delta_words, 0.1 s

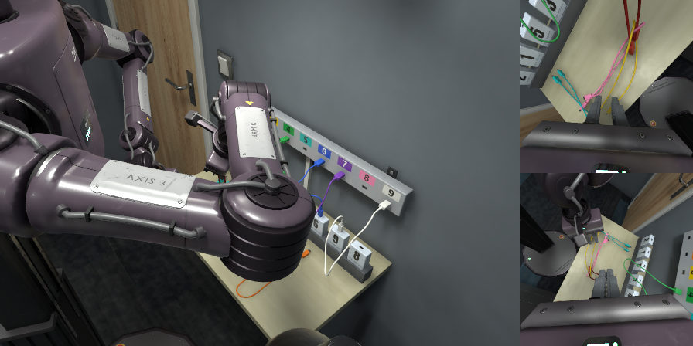R -97 538 674, -25 85 46, 38 -35 86, 2. L -211 729 742, 36 89 30, -26 40 -88, 18. Base. Camera 796, 0 63 77, 100 0 0

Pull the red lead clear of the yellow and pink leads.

R right 0 close 2 L left 9 down 9 away 2 tipnear 15 ccw 14 tipright 3
